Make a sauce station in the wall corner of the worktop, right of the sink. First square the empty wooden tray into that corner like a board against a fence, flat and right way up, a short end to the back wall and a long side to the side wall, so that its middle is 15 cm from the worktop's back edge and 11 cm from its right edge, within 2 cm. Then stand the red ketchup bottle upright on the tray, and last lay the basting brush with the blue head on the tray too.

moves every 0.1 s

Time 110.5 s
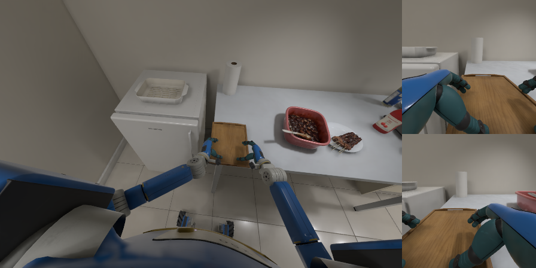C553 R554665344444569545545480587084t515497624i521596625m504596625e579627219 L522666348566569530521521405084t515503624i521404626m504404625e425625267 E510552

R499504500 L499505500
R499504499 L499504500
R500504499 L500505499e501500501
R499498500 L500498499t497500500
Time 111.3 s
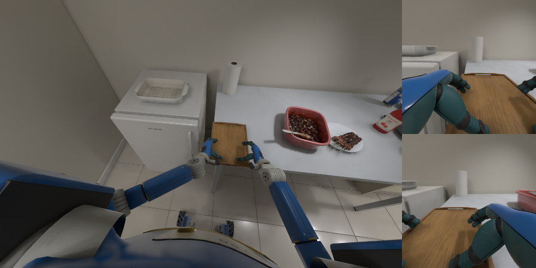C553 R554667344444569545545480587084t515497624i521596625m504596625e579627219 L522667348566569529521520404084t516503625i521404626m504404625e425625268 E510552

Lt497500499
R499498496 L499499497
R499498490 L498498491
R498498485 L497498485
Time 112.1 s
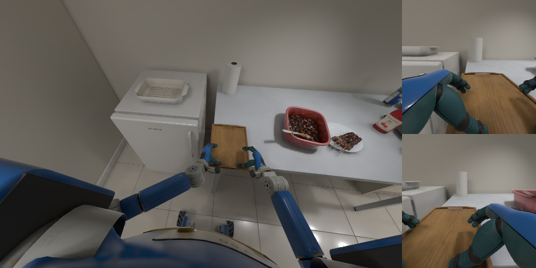C553 R553666335444569545545480587083t516498625i521596625m504596625e578626209 L521666340566569530522521405083t514501624i521404626m504404625e422627259 E510552

R495499463 L495499463t499503500
R495499465 L495499465e492500474
R496499469 L496499469t500503499e492499479
R497499478 L497499478
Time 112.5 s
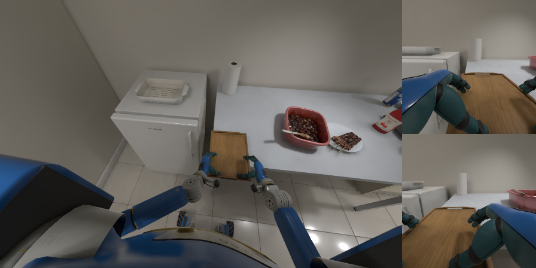C553 R552666320444569546545479587083t516498625i521596625m504596625e577624197 L519666325566569530522521405084t514502625i521404626m504404625e419627249 E510552

R498500488 L499499488
Rt499498500
hold
hold
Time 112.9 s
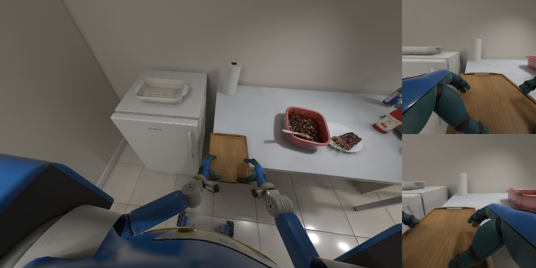C553 R551666317444569546545479587084t515497625i521596625m504596625e577623194 L518666322566569530522521405085t514504624i521404626m504404625e419627246 E510552

Rt499499499 Lt501500500
Lt501499501
hold
hold
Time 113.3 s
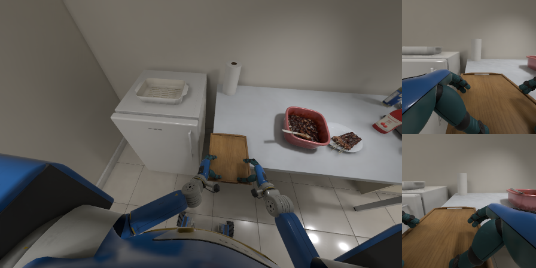C553 R551666317444569546545479587084t515497624i521596625m504596625e577623194 L518666322566569530522521405085t515503625i521404626m504404625e419627246 E510552

Rt499499500
R500499499
hold
Rt499500500
L499499499
R499499494 L499499493
R499499488 L498499487
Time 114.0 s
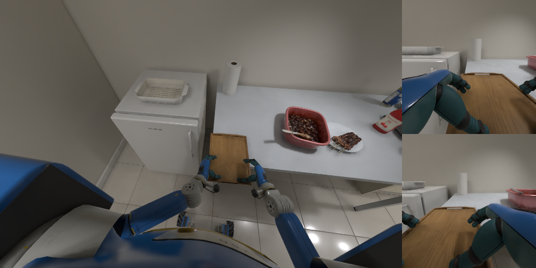C553 R551666317444569546545479587084t515497624i521596625m504596625e577622193 L518666321566569530522521405084t515503625i521404626m504404625e418627245 E510552

R501499485499502502500 L494499486499498498500
R506499487498505504500 L489499489497495496500
R512499492497509508500 L484500495495492493500
R516501495495511510500 L481501499493489491500t499501499e496498484
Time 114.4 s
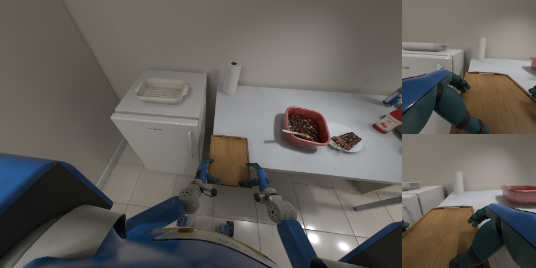C553 R554667313443567548552484584083t515498624i521596625m504596625e574621188 L515667317567567531528516405084t516502625i521404626m504404625e417627239 E510552

R516502497494511513500 L481502502492489489500
R513504498493509513500t501500500 L485503502490491489500
R510505499492507514500 L489506501489493488500
R507507499491505515500 L492507500487495488500
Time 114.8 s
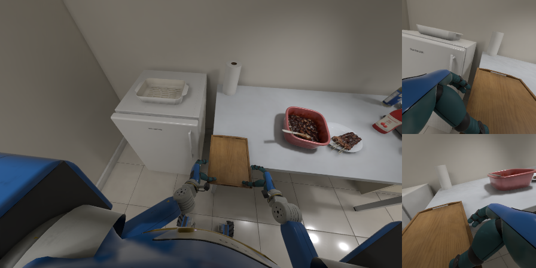C553 R559668312437560549564503577084t515497624i521596625m504596625e571622188 L509668318573560532542497409084t515503624i521404626m504404625e416626235 E510552

R505508499490504515500 L494508499487496488500
R502508498490503514500 L497508499487497488500
R497508498490503514500 L501509498487497488500e496499508
R493508498490503514500 L506508497487497489500e498500510
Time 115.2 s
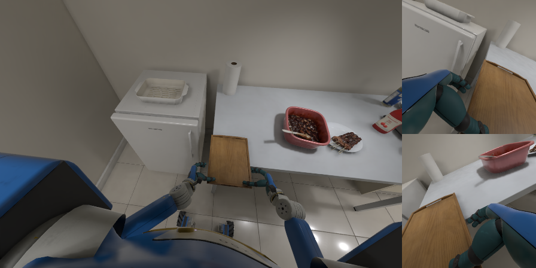C553 R559672311428553545564527572084t515497624i521596625m504596625e573622190 L508672318581552525544473414084t515503624i521404626m504404625e413625236 E510552

R487507500492502512500 L512507496489498491500
R483506500494501509500 L516505496492499492500
R484503500499501504500 L515504496498499496500
R489500499503501498500 L511501496504499501500
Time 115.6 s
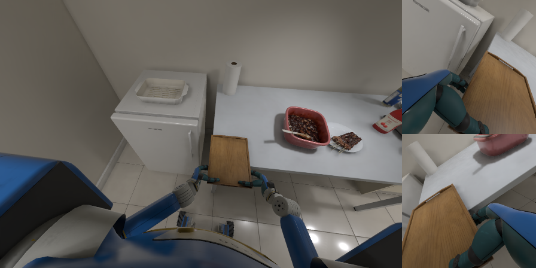C553 R554674311422546543562541567084t515497624i521596625m504596625e570624192 L513674316586546522542459419084t515503624i521404626m504404625e417626238 E510552

R494491498505500496500 L506491497505500503500
R497480498504499497500 L503480497504500502500
R500470499t499500500 L503470498503500501500e496499501
R500466500t498500500i502498501 L503465498t499500500e495499504
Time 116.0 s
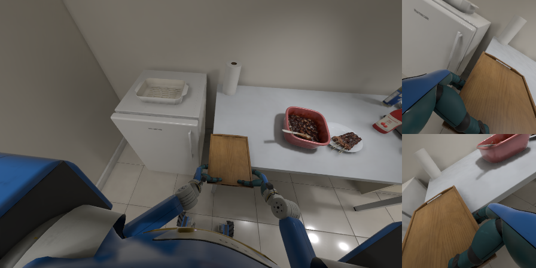C553 R553670310424547545563536569085t517497624i520598625m504596625e568623190 L515670315585547525544464418084t516502624i520403625m504404625e418627235 E510552

R501464500 L504463499i502502500e495499506
R501464499t497500500i502497501 L504464499e497499505
R501463499i503496501 L504463499i503502500e499500506
R501464499 L504463498t498501501e500501506
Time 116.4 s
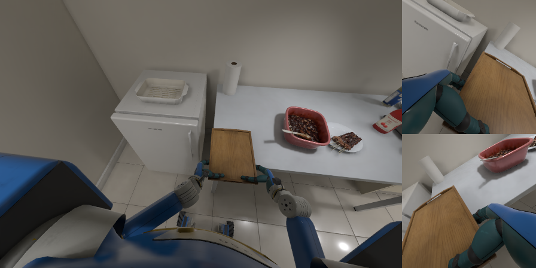C553 R554655310424547545563536569085t516497624i520598625m504596625e567623188 L516655315584547525544465418084t516502624i520403625m504404625e417627237 E510552

R503464499t497500500 L505463498i503502501e503502506
R506464498501498499500t497500500i502496501 L508464497501500500500t498501500e508503506
R511466498 L514465496501499500500e516505506
R518468497502497499500i502496501 L521467494501499500500t499498500i500505501m500502500e524507505
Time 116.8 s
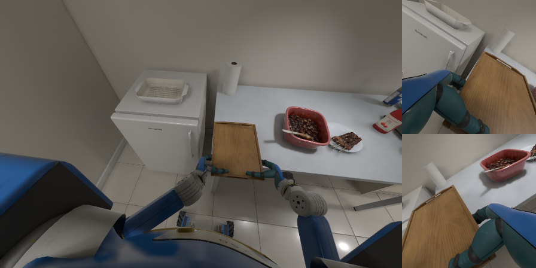C553 R557642310424548544563536569084t516497625i521597625m504596625e571622188 L519642314584547526545465418085t515503625i521403625m504404625e420628239 E510552

R527474495502496500500t497500500 L529472491502499500500t500491501i500509501m500504500e533508503
R534478494501496500500 L537477489501498500500t500486502i500513501m500506500e537508508
R538483494501496499500t496500499 L541482488501497500500t500490501i500509501m500503500e538506516
R539485494501495499500i501496500 L543485487501497500500t499496500m500502500e539504515
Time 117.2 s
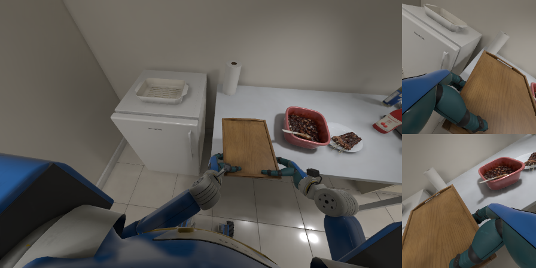C553 R570633308422547542560536571084t514498625i521597626m504596625e583618188 L531633311583547529549465420071t517495626i520409626m504409625e434631242 E510552

R539487494501495499500t498499499 L543487487501497500500t499501499i501503500m500499500e539502518
R539487493501495500500t499499500 L543487487501497500500t498504499i502502500e538499526
R539487493501495500500 L542487487501498500500t498505499i502501500m500498500e538497529
R538486494501496499500t499499500 L541487488501498500500i502500500e539494526
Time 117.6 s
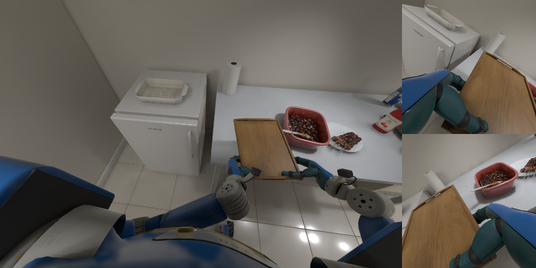C553 R586629305420547537556536575083t515498624i521595625m504596625e594611187 L548629306581547534553465423075t516498625i520408625m504408625e449631250 E510552

R533487495502496499500 L536488489501498500500t499504500e536492524
R527489496502496499500t498499500 L530489491501498500500m500499500e530491523
R516492497i502498501 L518492494t499502500i501501501e519494516
L507494497
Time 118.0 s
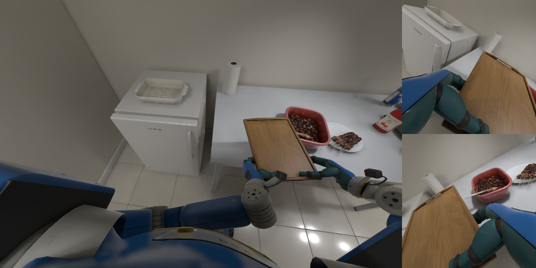C553 R598626304419547535553535577084t515497625i521596625m504596625e599607188 L560626303580547537555465425081t516502625i520406625m504407625e460628258 E510552

hold
hold
hold
Lt499501499 E494497
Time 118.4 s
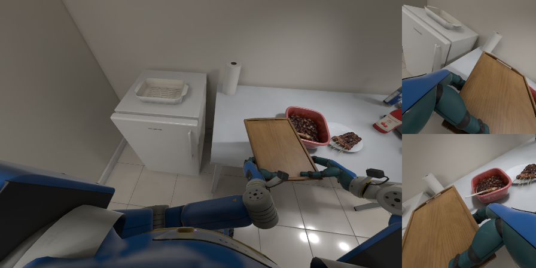C553 R598626304419547535553535577084t515497625i521596625m504596625e600607188 L560626303580547537555465425082t516502625i520404625m504407625e460628258 E510552

E473489
Rt497500499 E442476
E407461
E380449
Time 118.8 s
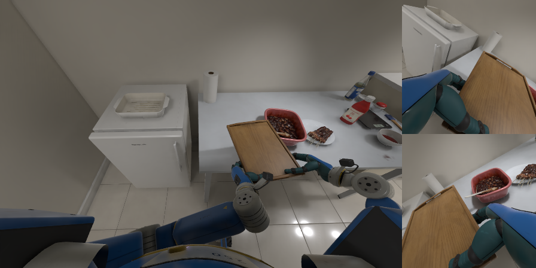C548 R581628321413547518537535586084t516498624i521596625m504596625e606609209 L544628313571547552569465437083t515503624i520404625m504407625e455630249 E499547

E365443
E364443
E378449
E405460
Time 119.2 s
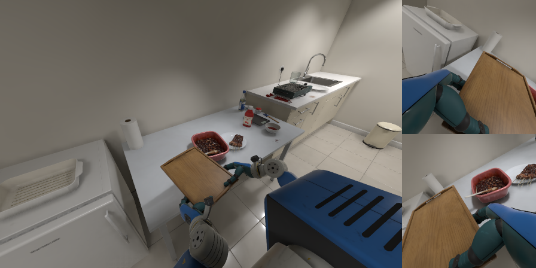C535 R516634349418547468484535592083t516498624i521596625m504596625e598615268 L489634322531547582592465485083t515503624i520404625m504407625e450636220 E466534

L501497499 E441475
hold
hold
Rt496499500
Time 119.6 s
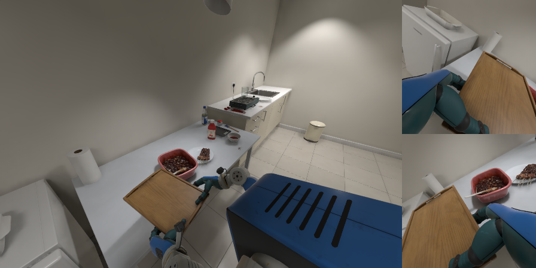C530 R491636350426547452466535587083t516498624i521596625m504596625e587617287 L470636318514547587594465504083t515503624i520404625m504407625e452638210 E454529

Ri503498501
Rt496499500
hold
Ri502497501
B500498500
B501494500
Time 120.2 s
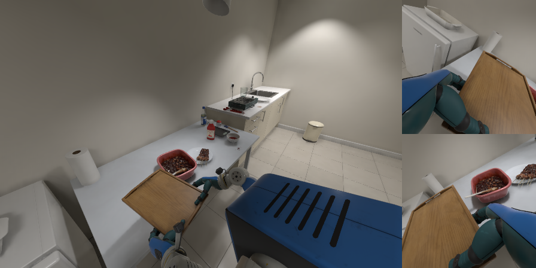C530 R490636350426547452466535587085t515497624i522598626m504596625e587617288 L470636318514547587594465504083t515503624i520404625m504407625e452638210 E454529

Ri501496500 B502490500
L503498501500501501500 B502486500
Ri501496500 L503498502 B503481500
B504477499
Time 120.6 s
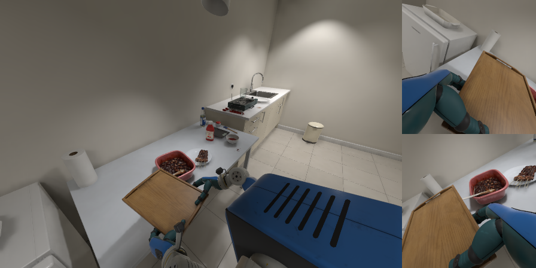C529 R491636350426547452466535587084t515497624i521595625m504596625e588617288 L470636318514547587594465504083t515503624i520404625m504407625e453638211 E454529

B504473499
B505469500
Ri501498501 B505466500
Ri501499501 B506462499
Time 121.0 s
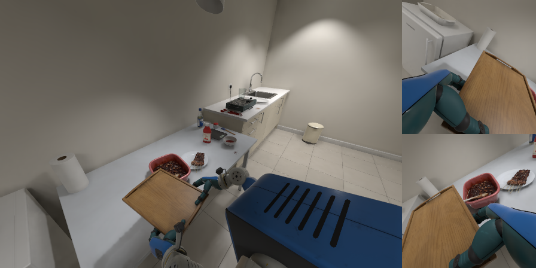C530 R491636350426547451465535587084t515497624i521596625m504596625e588617288 L470636318514547587594465504083t515503624i520404625m504407625e453638210 E454529

B507457499
Rt497500500 B508454499
B508451500
R501498499 B508448500
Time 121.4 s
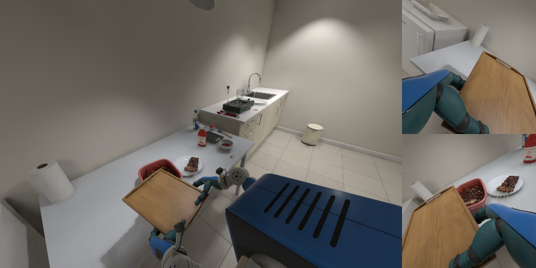C530 R491636350426547452465535587085t515497625i521597625m504596625e588617288 L470636318514547587594465504083t515503624i520404625m504407625e453638210 E454529

B508445499
Rt499502500m500499500 B509442499
Rt500507501i500495501m500497500 B510440499
Rt500512501i500492501m500495500 B510436499
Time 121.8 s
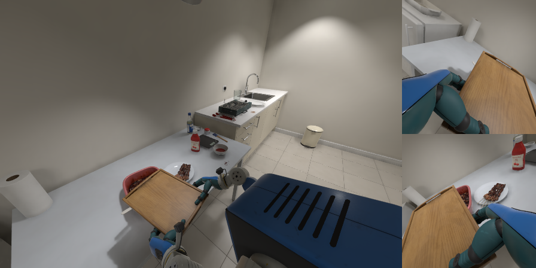C529 R491636350426547452465535587082t515499625i520597625m504595625e588617289 L470636318514547587594465504083t515503624i520404625m504407625e453638211 E454529

Rt500510501m500497500 B510435499
Rt499504500i501495501 B511433499
Rt498500500i501498501m500502500 B511432499
Rt498498500i502499501 B511429499
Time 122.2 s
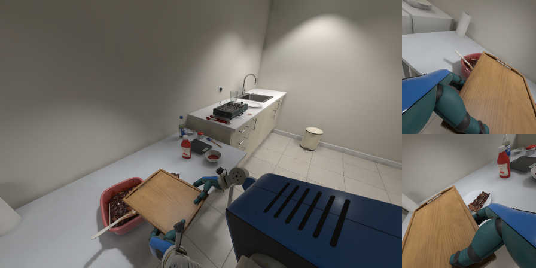C530 R491636350426547451465535587076t517503625i519596626m504593625e587617288 L470636318514547587594465504083t515503624i520404625m504407625e452638210 E454529

Rt498497500i502499500m500502500 B511428499
Rt498496499i502499500 B511428499
Rm500501500 L501497499 B512426499
B512426499
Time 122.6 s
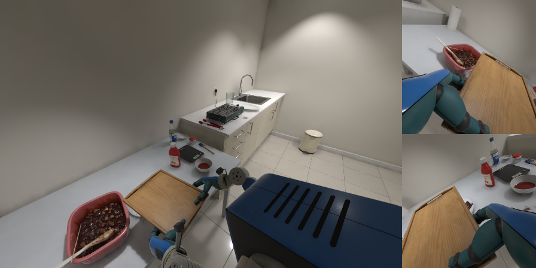C530 R491636350426547451465535587081t517499625i520597625m504595625e587617288 L470636318514547587594465504083t516503624i520404625m504407625e452638210 E454529

B512426499
Rt498499500m500501500 B511426499
Ri501499500 B512426499
Rt498498500 B512426499
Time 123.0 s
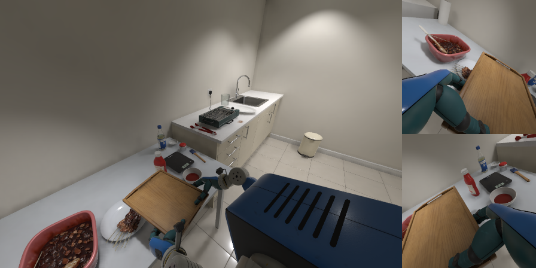C530 R490636350426547451465535587083t517499625i520597625m504596625e587617288 L470636318514547587593465504083t516503624i520404625m504407625e452638210 E454529

B512427498
B511429498
Rt499501500i502498501 B511430499
Rt499503500i502497501m500499500 B510432499
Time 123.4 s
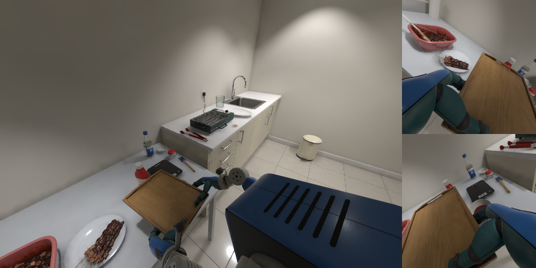C530 R490636350426547451465535587084t516498625i519598625m504596625e587617287 L470636318514547587594465504083t516503624i520405625m504407625e452638209 E454529

Rt499504500i502496501 B510434499
B510435499
Rt499501500i501497501 B510438499
Rt498500500 B510440499
